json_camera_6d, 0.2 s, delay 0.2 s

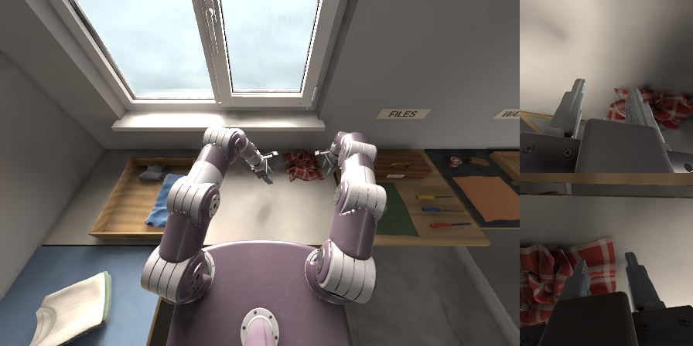R 368 -17 945, 0 58 82, 20 80 -57, 44. L 51 22 900, 45 51 73, 1 -82 58, 50. Base. Head 0 55. Camera 1647, 0 -57 -82
{"right": {"position": [0.368, -0.017, 0.945], "rotation": [0.979, -0.167, 0.116, 0.204, 0.799, -0.566], "gripper": 0.044}, "left": {"position": [0.051, 0.022, 0.900], "rotation": [-0.891, 0.256, 0.375, 0.006, -0.818, 0.575], "gripper": 0.050}, "base": [0.000, 0.000, 0.000], "head": [0.000, 0.958]}

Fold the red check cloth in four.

{"right": {"position": [0.368, -0.017, 0.945], "rotation": [0.979, -0.167, 0.117, 0.203, 0.799, -0.566], "gripper": 0.044}, "left": {"position": [0.141, 0.005, 0.936], "rotation": [-0.844, 0.305, 0.441, 0.000, -0.822, 0.569], "gripper": 0.050}, "base": [0.000, 0.000, 0.000], "head": [0.000, 0.958]}
